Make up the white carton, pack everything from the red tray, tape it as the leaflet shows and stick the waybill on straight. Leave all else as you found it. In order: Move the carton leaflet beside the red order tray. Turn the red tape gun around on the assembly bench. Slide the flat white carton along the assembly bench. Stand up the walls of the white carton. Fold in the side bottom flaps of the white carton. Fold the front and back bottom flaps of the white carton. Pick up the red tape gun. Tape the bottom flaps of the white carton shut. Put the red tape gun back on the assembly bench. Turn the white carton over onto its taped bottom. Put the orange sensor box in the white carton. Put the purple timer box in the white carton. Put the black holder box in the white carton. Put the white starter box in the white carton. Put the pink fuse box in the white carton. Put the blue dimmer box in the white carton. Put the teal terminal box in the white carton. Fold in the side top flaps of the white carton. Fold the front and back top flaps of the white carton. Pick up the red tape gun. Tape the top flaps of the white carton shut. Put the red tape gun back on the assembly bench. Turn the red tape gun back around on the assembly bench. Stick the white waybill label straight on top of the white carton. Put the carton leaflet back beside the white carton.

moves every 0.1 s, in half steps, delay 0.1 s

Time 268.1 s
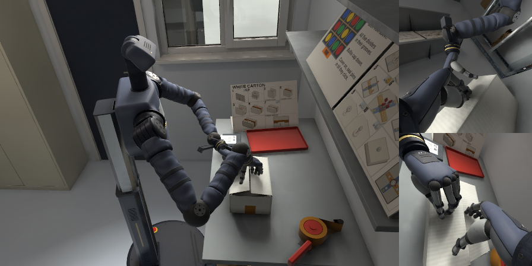C535 R540730488491599490565513575076t515502627i521591625m504593625r487594622l473590609e484697411 L524733500536567435468575558000t514458624i522452625m504451625r487450621l472451609e477700620

R538432487i500488500m500488500r500489500l500493501 L481444508t502496499i499501499l500496500
R533416480t499503498i500494500m500489500r500489500l500496500 L482422516i499502499
R528414469504508501500t499509499i500495500m500495500r500495500 L487408537502500502500t502494498
R529426461508518499500t500510500i500494500m500498500r500497500 L495404558505500505500
R540464455517532496500t500501500i500499500 L500418579509500505500t502492497i499503498
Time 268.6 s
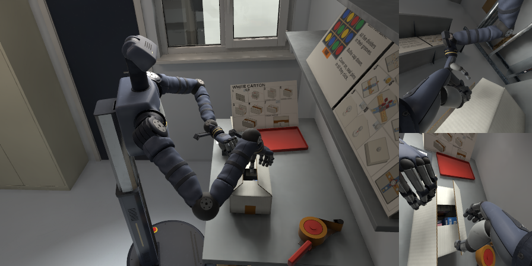C535 R549710481491599495572510569054t515512624i521579625m504582625r487582622l473584609e490689410 L521711510535569437467572560000t513458623i521451625m504451625r487450621l473447609e483679630

R557506451523546495500t500503500i500498500m500499500 L500438593511500507500t503491497i499504498m501502499r500501500
R563534446527552495500t500501500i500502500 L501454603513500508500
R564540442529554494500 L501456605515502510500t502498500i500500499m501500500r501500500
R559544435529556494500 L501456605517502510500t502499500r500499500
R552546428527556493500 L499456605515500510500t501499499i501500500m499500500
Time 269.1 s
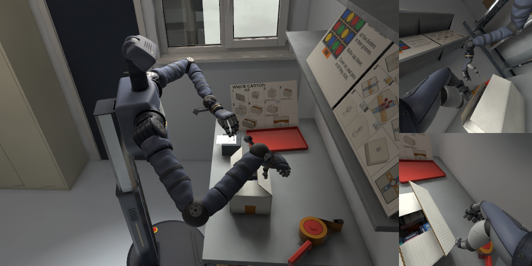C535 R564717468498598521594495533053t515513624i521581625m504581625r487582622l473584609e479692404 L521700535530578445462563568000t513459624i521451625m505450625r488450621l473447609e468654648

R546548421527556493500 L501456605515500508500i501499500
R541548417527554493500e453518488 L501458605517500508500e413456535
R535550414527554493500e455520492 L503458605517500510500m500501499
R532552409527556493500 L502460607517498510500
R524554406529556494500 L502458607517500510500
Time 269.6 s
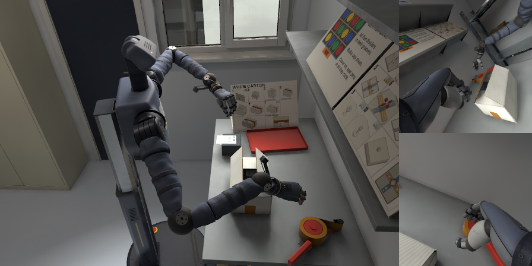C535 R576731444522588542596488475053t515513624i521581625m504581625r487582622l473584609e468698402 L521688566524588458457548576000t513459623i522451625m504451625r487449621l473447609e445644657

R518556404529556494500 L502458607517500510500
R513558401527556493500 L502458607517500510500
R507562400527556493500 L504458607517500510500
R501564399527556493500 L504458607517500510500e471490502
R497568399527554495500 L502458607517498510500t501499499
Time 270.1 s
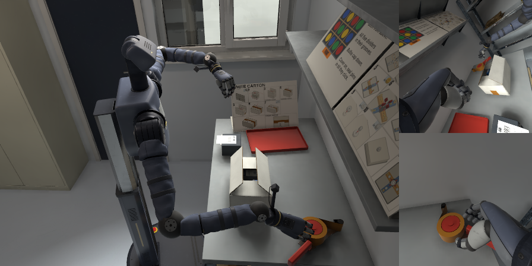C535 R580744420547575546574494433053t515513624i521581625m504581625r487582622l473584609e458710410 L521678591517594469454535581000t513459623i522451625m504451625r487449621l473447609e432644659

R495550427521538497500 L502470577i500498500
R496524469508518499500 L501490536506500503500
hold
hold
R502500502500500500500 L502500500
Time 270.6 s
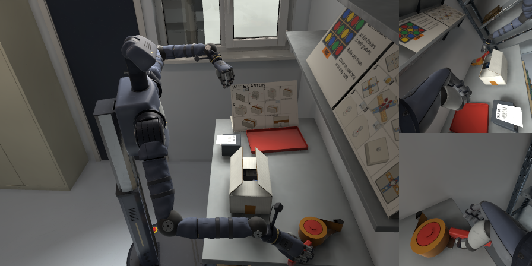C535 R579751411556571543562500421053t515513624i521581625m504581625r487582622l473584609e457715414 L521674601515595474453530583000t513460623i522452625m504451625r487449621l473447609e431643659

hold
hold
L500500502
hold
Li501498500
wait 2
R500498500 L500498500
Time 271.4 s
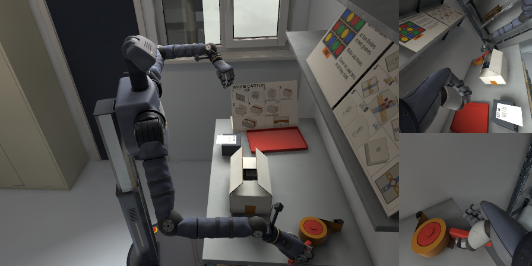C535 R579751411556571544562500421053t515513624i521581625m504581625r487582622l473584609e457715415 L521674601515595474452530583000t513460623i522452625m504451625r487449621l473447609e431643659

R500486500e500486500 L500488500e502486500
R500472500e500470500 L500472500e502470500
R498462498e500462500 L500464500e500460500
R498468500e498466500 L498468500e500466500
R498482500e500480500 L498480500e500480500
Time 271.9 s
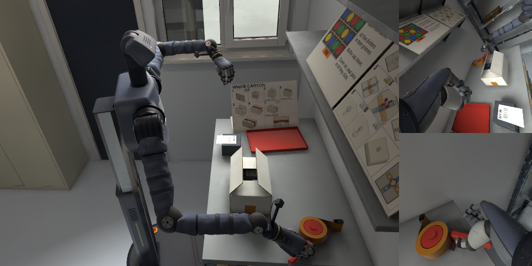C535 R579744411556571544562500421053t515513624i521581625m504581625r487582622l473584609e457708414 L522667601515595474452530583000t513460623i522452625m504451625r487449621l473447609e431636659

R500496500
hold
hold
hold
R501520506t500501500i500498500m500499500r500498500l500498500
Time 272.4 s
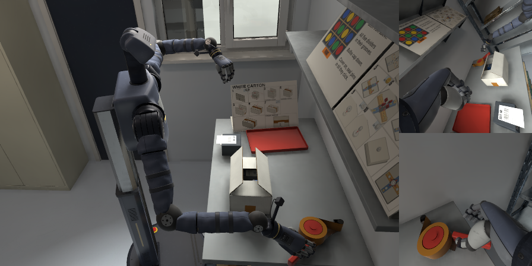C535 R579743411556571544562500421053t515513624i521581625m504581625r487582622l473584609e457708415 L521666602515595474452530583000t513460623i522452625m504451625r487449621l473447609e431636659

R505542511t500505500i500495500m500495500r500495500l500495500
R506554515500502500500l500495500
R506552513t500505500i500495500m500495500r500495500l500495500
R503548508t500504500i500495500m500495500r500494500l500495500
R500542502t500504500i500495500m500495500r500494500l500495500 L500500500
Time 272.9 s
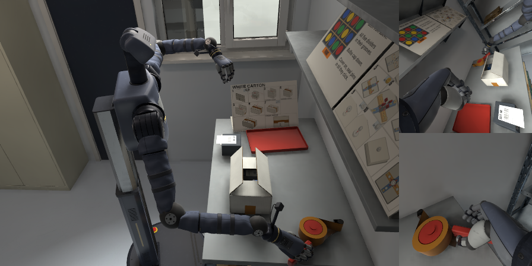C535 R581756414556571543561500421041t515518624i521574625m504575625r487575622l473577609e459711421 L522666602515595474452530583000t513460623i522452625m504451625r487449621l473447609e431636659

R498538500t500504500i500495500m500495500r500494500l500495500
R500536500t500504500i500495500m500495500r500494500l500495500
R500524500t500504500i500495500m500495500r500494500l500495500
Rt500505500i500495500m500495500r500499500l500495500
Rt500505500i500495500m500495500l500495500
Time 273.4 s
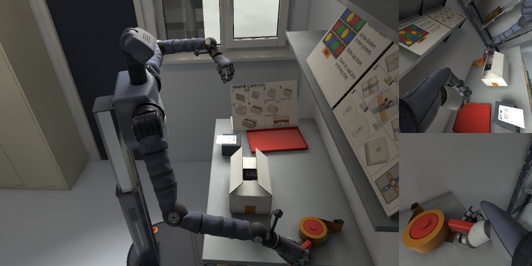C535 R581763414556571543561500421028t515524625i521567625m504567625r487567622l473569609e461712422 L522666601515595474452530583000t513460623i522452625m504451625r487449621l473447609e431636659

Rt500505500i500499500m500495500l500495500
Rt500505500i500501500m500495500l500495500
Rt500505500m499500500l500495500
Rt500501500i500499500m500499500r500499499
Rt501516495i499490498m500495498r500497499l500499500
Rt503532486i499482494m501489496r500495499l501498500
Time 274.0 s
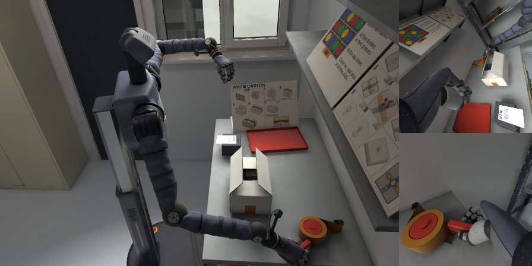C535 R580763414556571543561500421021t515529625i521565625m504564626r487568622l472562609e461712422 L522666601515595474452530583000t513460623i522452625m504451625r487449621l473447609e431636659

R500498500t506543477i499477491m501486494r501495499l501497499
R500482500t505541478r501495499
R500462500t505541478i499477491m500485494r500496499l500496499
R500434498i499477490
R500414498i500476490e489486476
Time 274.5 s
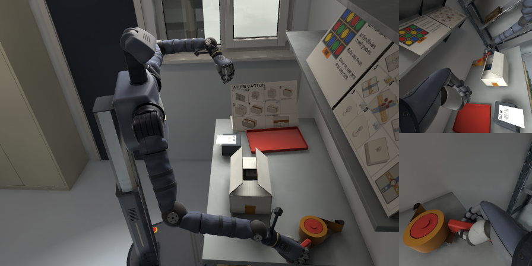C535 R580756414556571543561500421015t515532624i518563625m503562625r488563621l472561609e459712421 L522666601515595474452530583000t513460623i522452625m504451625r487449621l473447609e431636659

R500402500e492482471
R500398500e494480471
R502396502e500478472
R500402500e502478472
R498438502e502486482
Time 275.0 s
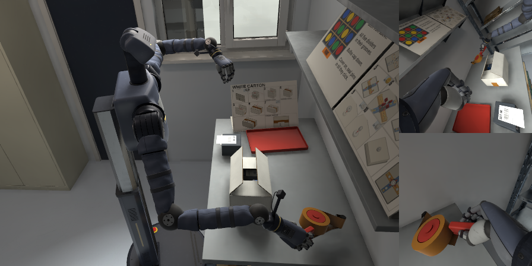C535 R581731414555572542561500421016t515531624i524562625m503562625r487563621l473559609e458707414 L522666601515595474452530583000t513460623i522452625m504451625r487449621l473447609e431636659

R500474500t506542477i496478490l500499500e499494494
R500496500e498498500
R500498500502500496500e498500500
hold
hold
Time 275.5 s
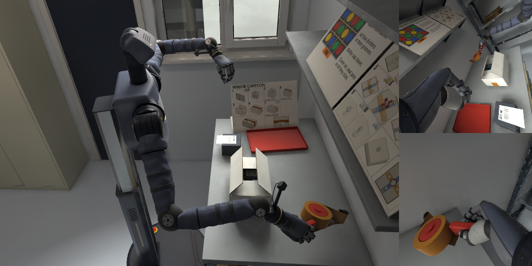C535 R581728414556571543561500421016t515532624i520563625m503562625r487562620l473558609e458706413 L522666601515595474452530583000t513460623i522452625m504451625r487449621l473447609e431636659

hold
hold
R498496502
R499496504
hold
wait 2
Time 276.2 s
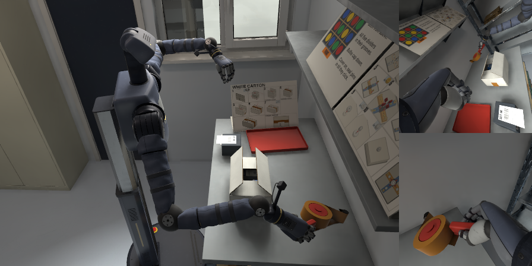C535 R581728414556571543561500421016t515532624i520563625m503562625r487562620l473558609e458706413 L522666601515595474452530583000t513460623i522452625m504451625r487449621l473447609e431636659

Ri500476490m502486494r501485493l505487494
Rr501484492
Rl505487493
R498496500502500498500t503543477m501489496r501491496l505488492
Rt501542477i498476489r501498500l505489491
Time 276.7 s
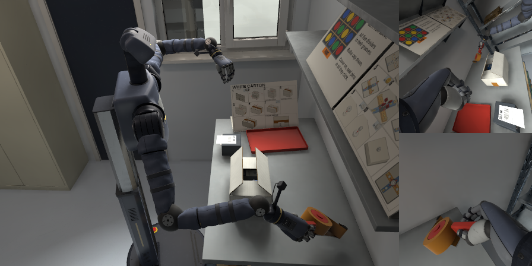C535 R581728414556571543561500421015t518531625i522562625m504560624r487552616l480539599e458706413 L522666601515595474452530583000t513460623i522452625m504451625r487449621l473447609e431636659

R498496500r501501501l504489490
Rm501488495r501502501l503491490
Ri497476489l502494491
hold
hold
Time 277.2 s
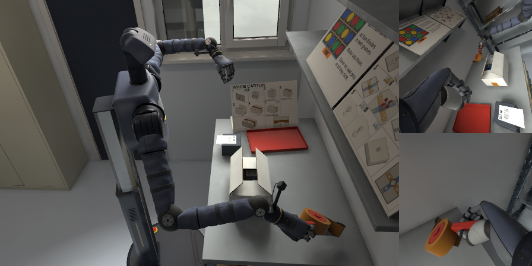C535 R581728414556571543561500421016t516530624i525561625m505561624r488555617l483528586e458706413 L522666601515595474452530583000t513460623i522452625m504451625r487449621l473447609e431636659

Rl502498494 Lt506516502i501494502m501496500r501496500l500496500
Rl503498492 Lt506519503i500494502l498493502
Rt505543477l504498492 Lt505523503m501496500r501492503l498493502
Rl504499492 Lt504523501i500494501m500492503r501492503l499492501
Rl503499493 Lt504523500i499495501m500492504r501491503l499492501
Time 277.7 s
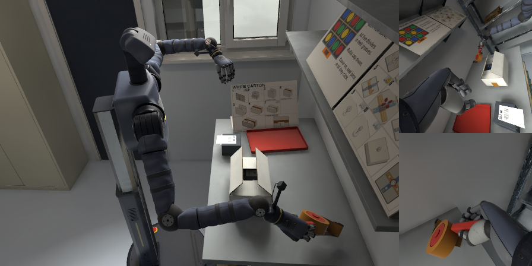C535 R581728414556571543561500421016t515530624i525560625m506562624r488555617l484526578e458706413 L522666601515595474452530583028t521488626i522446627m505443626r489440624l471438611e431636659

Rt506543477r500498499 Lt504522498m500492503r500491502l499492501
Lt505519497m500491503r499491502l500492500
Lt505516497i499496501m500491503r499491502l500492500
Lt505512497i499496501m500491503r499491501l500492500
Lt505512496m500491502r499491501l501492499
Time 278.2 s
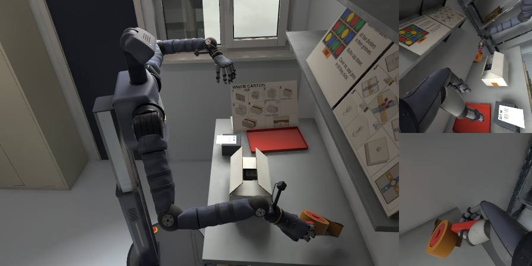C535 R581728414556571543561500421016t515530624i525560625m506562624r488555617l484526575e458706413 L522666601515595474452530583062t527514623i520442628m505431631r488427627l470426612e431636659

Lt506513494i500496501m500491502r499491501l501492499
Lt506512494i500496501m500491502r500491500l501492499
Lt508509494m500491501r500491500l501492498
Lt509506495i500496501m500490501r500491500
Lt508505495i500496500m500490500r499491499l501497499
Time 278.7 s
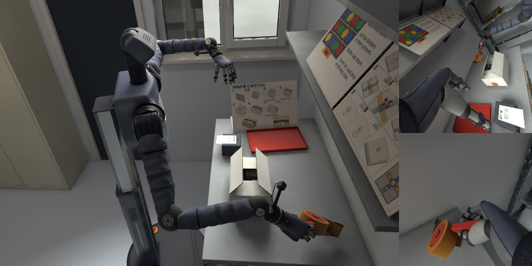C535 R581728414556571543561500421016t515530624i525560625m506562624r488555617l484526575e458706413 L522666601515595474452530583088t540528614i520436629m504415633r487412627l473416611e431636659

L496500501t506502498i500496501m500490500r499491499l500497499
Lt505501498m500490499r499491499
Lt505501498m500490499r499491498l499497499
Lt506503497i501496500m500490499r499491498l499497499
Li501496500m500490498r499491498
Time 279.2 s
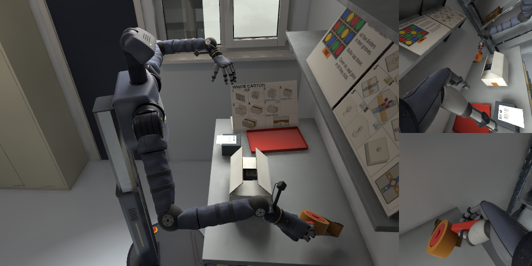C535 R581728414556571543561500421016t515530624i525560625m506562624r488555617l484526575e458706413 L521666602515595474452530583096t548528612i521432629m504401632r486399625l473416611e430636659

Lt505501498i501496500m500490498r500491497 B500500505
Lt508503495i500493500m500490498r500491497 B500500516
Lt509503494i500493500m500491497r500491497l499497499 B500500527
R499496504 L496500503t508502495i500492500m500491497r499491496 B500500527
Lt506500497i501492500m500491497r499492496
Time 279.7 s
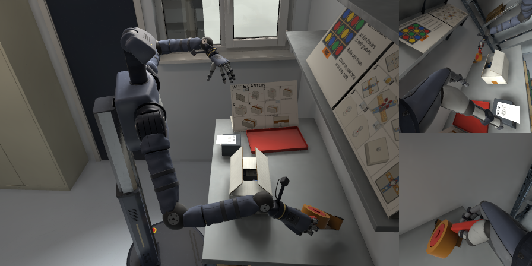C535 R587728426553571547566500425016t515530624i525560625m506562624r488555617l484526575e465706416 L515666609517595475447530579096t560528607i521421629m504384628r485383620l473417611e422636660

R496496499 Li501492500m500491497r499492496
L501498496t504500499i500493500m500491496r499492495
Lt503500499i500495500m500491496r499492495
Lt503501498i500496499m500491495
Lt505503495i500496499m500491495r499493495
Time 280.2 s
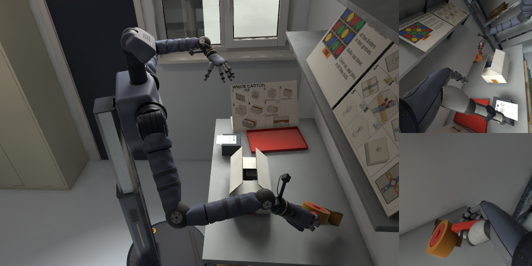C535 R587728425553571547566500425016t515530624i525560625m506562624r488555617l484526575e465706416 L516666608516596475447530580096t566523608i522413629m504371623r484372613l473417611e421636660

Lt507503494m500492495r500495496
Lt507501495i500496500m500492495r500495496
Lt506500496m500494496r500495496
Lt507500494i501496499m500497497r500495495
Lt508500494i501496499m500497497
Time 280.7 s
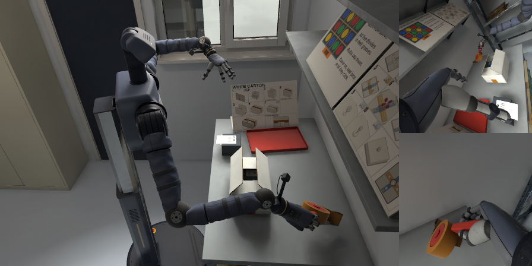C535 R587728425553571546566500425016t515530624i525560625m506562624r488555617l484526575e465706416 L516666608516595475447530580096t578525599i522410628m504361617r483363606l473417611e421636660

R488498498504500497500 L499514474m500497497r499496496
R475502493507502495500 L501538430t504500497i500494499m500496497r499494494
R463506487509502493500 L503554400t506501494i500494499r499494494
R462506485511502491500 L504556388t507501493i500495499m500497497r500496495
R464508485511500491500 L504558388t507500493i500496499m500497497r500498497e560476492
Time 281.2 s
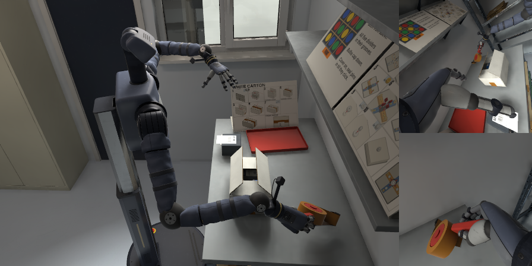C535 R581729423556566549565501424016t515530624i525560625m506562624r488555617l484526575e457707415 L517676590516596475447529580096t587520594i523402627m504358615r482356599l473416611e428635659

R463506489511500491500 L504558390t507501492i500496499m500497497r500499498
R463506489511502491500 L504558392t506502491i500496499m500497497
R463506489511502491500 L504558392t506500492i500496499m500497497e601464465
R467504490511502493500 L504552404t505501493i500496499m500497497e601454455
R473504490509500493500 L502540422500500500500t503500497i501496499e584468456
